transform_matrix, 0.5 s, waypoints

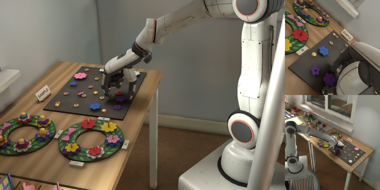R 566 103 33, 0 0 -100, 74 67 0, 30, tips 21 32 177, 22 104 178, 9 62 105, -14 57 93, -30 55 85. Base. Camera -297 754 683, 64 -57 -52, -67 -74 -2
matrix: -0.673 0.739 0.002 0.566 0.739 0.673 -0.002 0.103 -0.003 0.001 -1.000 0.033; gripper: 0.030; thumb: 0.021 0.032 0.177; index: 0.022 0.104 0.178; middle: 0.009 0.062 0.105; ring: -0.014 0.057 0.093; little: -0.030 0.055 0.085
base: 0.000 0.000 0.000

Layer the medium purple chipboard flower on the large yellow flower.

matrix: -0.672 0.741 0.005 0.566 0.741 0.672 -0.002 0.103 -0.005 0.003 -1.000 0.029; gripper: 0.020; thumb: 0.021 0.039 0.177; index: 0.021 0.097 0.178; middle: 0.009 0.062 0.106
